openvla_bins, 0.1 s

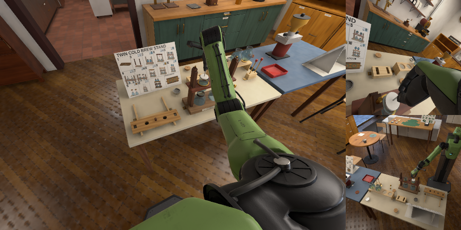R 176 -255 715, 3 59 81, 40 -75 53, 5, tips 15 36 125, 21 57 126, 5 55 126, -10 40 66. Base. Head -25 52. Camera 685, 0 -61 -79

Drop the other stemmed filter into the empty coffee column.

128 130 130 128 128 128 0 128 128 128 128 128 128 128 128 128 128 128 128 128 128 128 128 128
